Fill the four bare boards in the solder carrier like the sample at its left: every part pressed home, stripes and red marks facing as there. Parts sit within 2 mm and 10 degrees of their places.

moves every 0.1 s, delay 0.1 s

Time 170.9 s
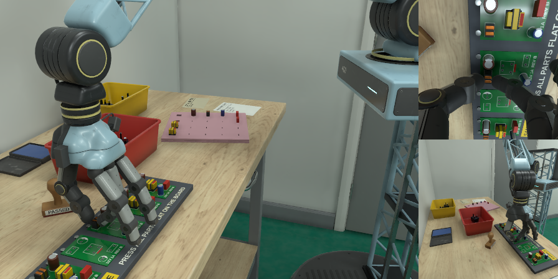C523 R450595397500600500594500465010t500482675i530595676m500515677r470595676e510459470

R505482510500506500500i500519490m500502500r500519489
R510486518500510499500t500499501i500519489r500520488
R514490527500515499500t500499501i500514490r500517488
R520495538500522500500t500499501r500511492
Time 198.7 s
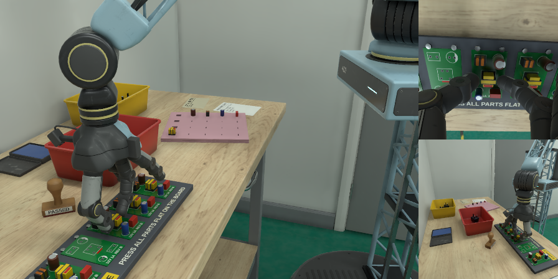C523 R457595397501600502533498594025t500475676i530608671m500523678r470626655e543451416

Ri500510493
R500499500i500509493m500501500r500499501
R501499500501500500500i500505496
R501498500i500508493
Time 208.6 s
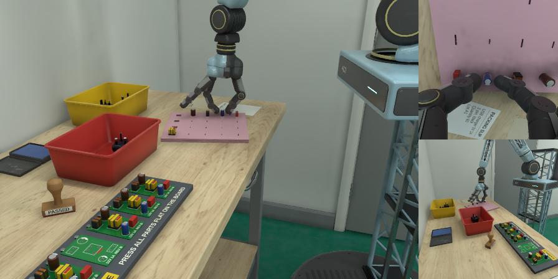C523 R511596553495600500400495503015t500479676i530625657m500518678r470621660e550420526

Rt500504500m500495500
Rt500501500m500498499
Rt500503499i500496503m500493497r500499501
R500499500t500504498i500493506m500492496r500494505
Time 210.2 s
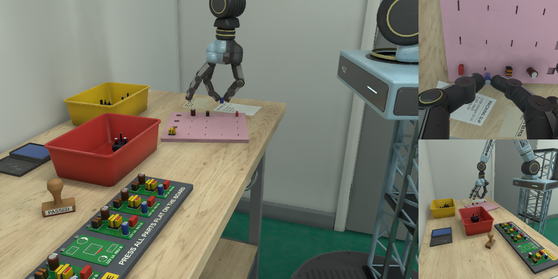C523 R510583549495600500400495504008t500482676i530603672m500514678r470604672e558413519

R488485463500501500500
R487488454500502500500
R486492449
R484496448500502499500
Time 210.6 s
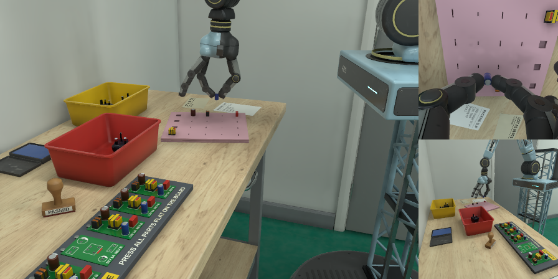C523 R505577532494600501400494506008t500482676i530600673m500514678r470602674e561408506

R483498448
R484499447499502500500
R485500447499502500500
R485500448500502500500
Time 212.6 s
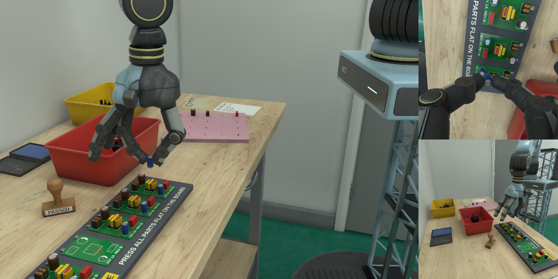C523 R470576417496600502402496521008t500482676i530600673m500514678r470601674e552424441

R484503448499502501500
R484507448499502501500
R485512450499502500500e492528469
R485516452e492531470
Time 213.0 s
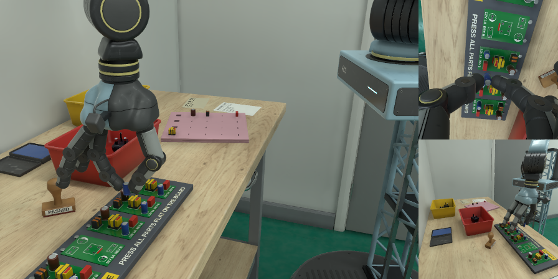C523 R464579394496600501403496523008t500482676i530600673m500514678r470601674e549433429

R487518459500501501500e491529476
R490517468500502501500
R494513479
R497509488
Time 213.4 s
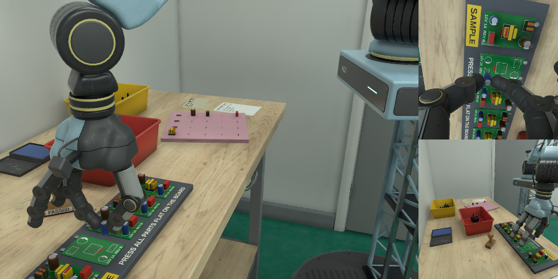C523 R459586377496600502403496526008t500482676i530600673m500514678r470601674e545446418

R498504495
hold
hold
hold
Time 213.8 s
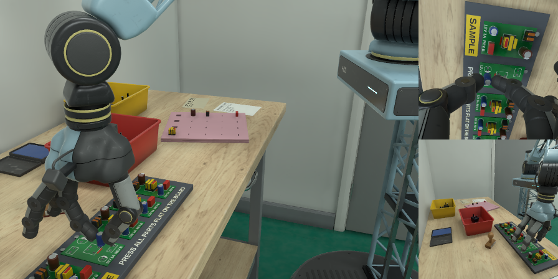C523 R458588375496600502403495526008t500482676i530600673m500514678r470601674e544449416

hold
R499506501499500499500
R499512502
R499514502
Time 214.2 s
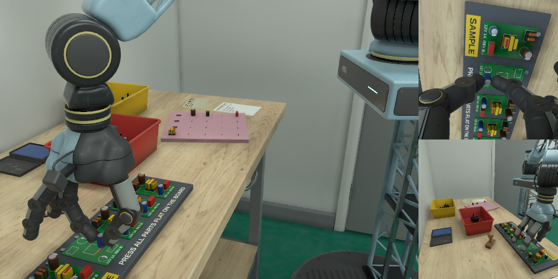C523 R458590375496600501403496526008t500482676i530600673m500514678r470601674e543450416

R500511500
R500508500
R500507500
R500504500
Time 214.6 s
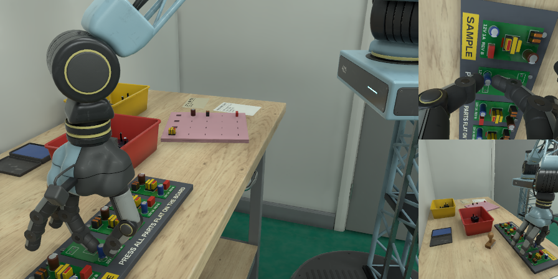C523 R457594375496600501403496526008t500482676i530600673m500514678r470601674e542453416

hold
hold
R500501500t500507497i500501500m500490496r500502499
R500502500t500514494i500503499m500480491r500503498
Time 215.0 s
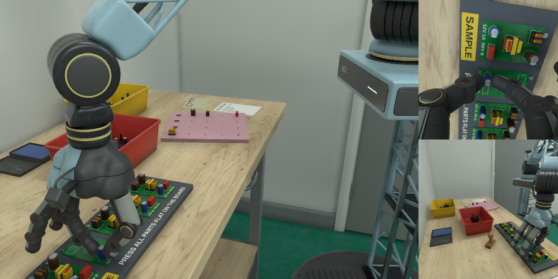C523 R457595375496600501403496526008t500482676i530600673m500514678r470602674e541453416

R500504500t500521490i500501500m500469484r500502499
R500506500t500522490i500497501m500468483r500499500
R500507500i500495502r500497501
R500507500i500495502r500497502
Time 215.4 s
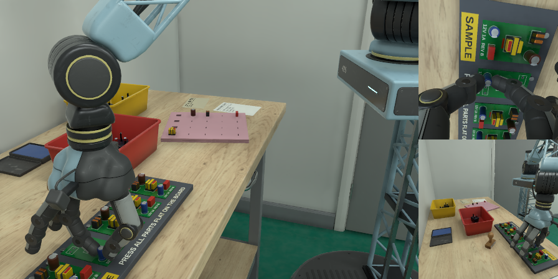C523 R457596375496600501403496526006t500484675i530600674m500513677r470602673e541454415

R500507500i500496502r500495502
R500506500
R500502500
R499498500r500497501
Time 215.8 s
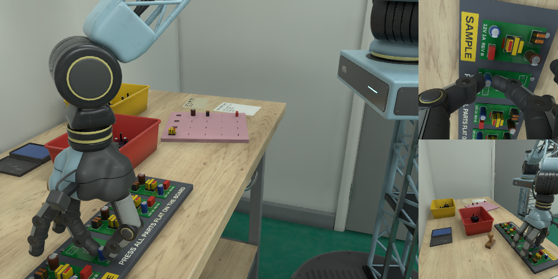C523 R458596375496600501403496526006t500484675i530595676m500513677r470597675e541454415

R499497500
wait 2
R500499500t500511496m500483493
R500500500t500500499m500499500r500501500
Rt500499500m500501500
hold
R500499500t500500499r500499500
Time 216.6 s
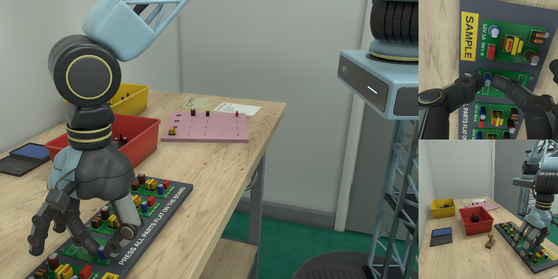C523 R457595375496600501403496526010t500482675i530595676m500515678r470596676e541453416

R500497500t500499500m500501500
R500493500
R500488501m500501499
R502482505
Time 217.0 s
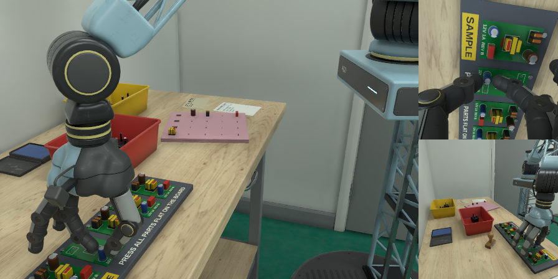C523 R457593375496600501403496526012t500481675i530595676m500516678r470594676e541453416

R504478510i500514492m500502500r500514493
R507480520500499500500i500517491m500502501r500520489
R511486530t500499501i500517490m500502501
R515490541500499499500i500514490r500515489
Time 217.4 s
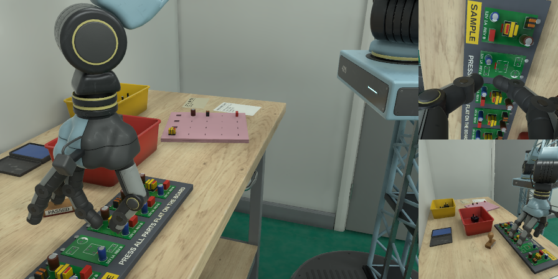C523 R460585381496600500403496525013t500481675i530609669m500517678r470610668e544445420

R519492550500498499500i500512490r500512491
R520495555500498499500i500509493r500509493
R521497556501498499500i500506496
R521499555501498499500
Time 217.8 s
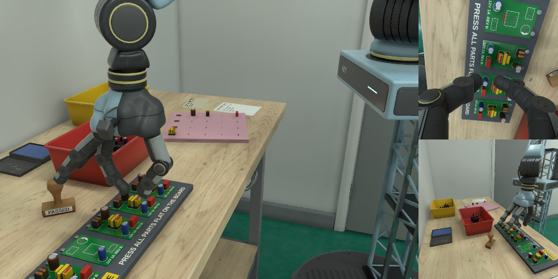C523 R468582403496600500403497523015t500480676i530623658m500518678r470623658e548433431

R521499555500498500500r500501499
R521500556500498500500e506481527
R521500557501498499500i500502498e506484526
R521500556501498499500e504485528
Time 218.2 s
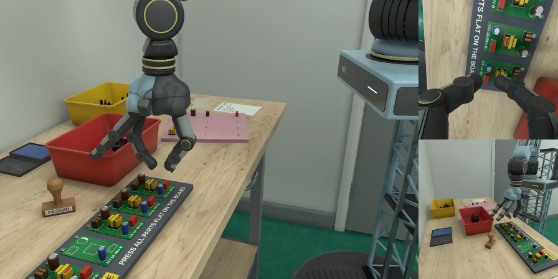C523 R477582428496600500402496519015t500480676i530623659m500518678r470624657e550424444

R521500556500498499500e504485530
R521499556500498499500e504486531
R521500556501498499500
R520500556501498499500
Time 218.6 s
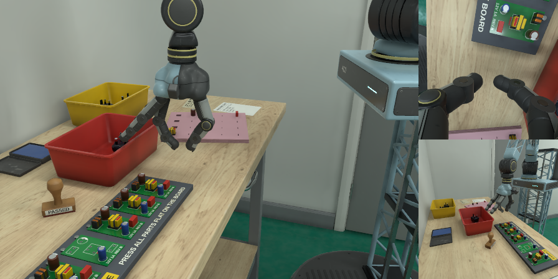C523 R486582452497600500401497516015t500480676i530623659m500518678r470625657e552417457

R521500556500498499500
R521500556500498500500
R521500556501498500500
R521500555501498499500
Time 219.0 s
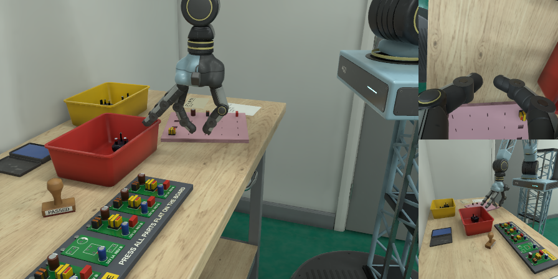C523 R495582477497600500401497513015t500480676i530623659m500518678r470625657e554412472

R520500555500498499500
R521500556500498499500
R521499556500498500500
R520500556501498500500
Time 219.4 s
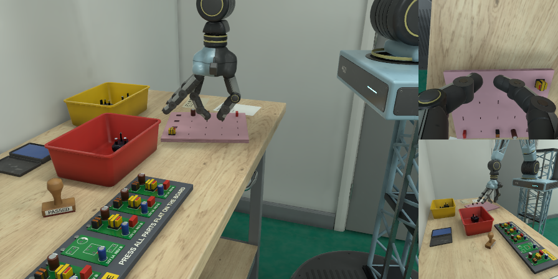C523 R504582501498600499400498510015t500480676i530623659m500518678r470625657e556409488

R520501556501498499500
R520503553e504501527
R519505551500499500500e502502527
R519508550501498500500e499505531
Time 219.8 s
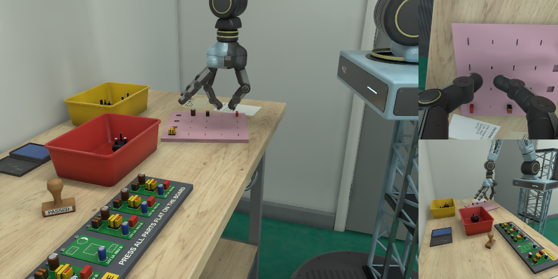C523 R513583525498600500400498507015t500480676i530623659m500518678r470625657e559409502

R518512550501498500500e498507534
R516514545
R513514537500499500500
R510511526
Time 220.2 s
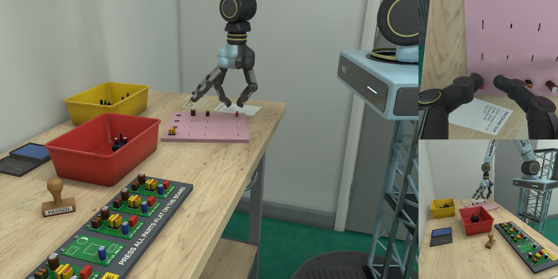C523 R521588546498600500400498505015t500480676i530623659m500518678r470625657e559412517

R506508516501499500500
R503505508
hold
hold
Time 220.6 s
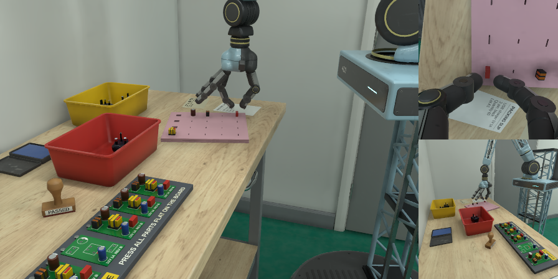C523 R523592552498600500400498503015t500480676i530623659m500518678r470625657e558414525

hold
R500505499500499500500
R500510499
R500512500500499500500
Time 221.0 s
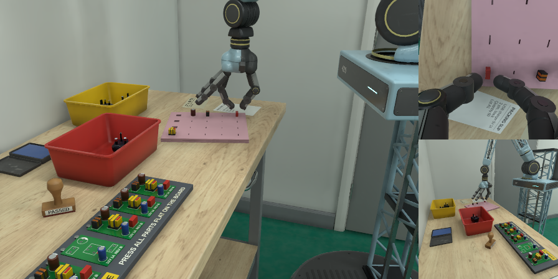C523 R523593552498600500400498502015t500480676i530623659m500518678r470625657e557415525

R500510500
R500508500
R500507500
R500504500
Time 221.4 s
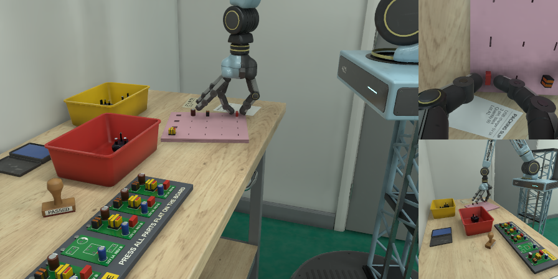C523 R523597552498600500400498502015t500480676i530623659m500518678r470625657e554418528

Rt500499500
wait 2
Rt500503500i500502498m500497500
Rt500504500m500495500
Rt500504500
